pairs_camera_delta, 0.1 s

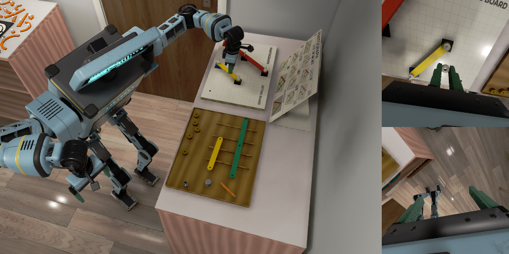R -334 205 1112, 4 59 80, -62 65 -44, 110. L 201 -289 1612, 4 60 80, -26 78 -57, 17. Base. Camera 1239, -4 -59 -80

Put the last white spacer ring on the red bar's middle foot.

R: position x=+0 y=+0 z=+0 | L: position x=+26 y=-39 z=+28 rotation rx=+0.2 ry=+0.2 rz=-0.1 grip=-6 | base forward=+0 left=+0 turn_left=+0.0
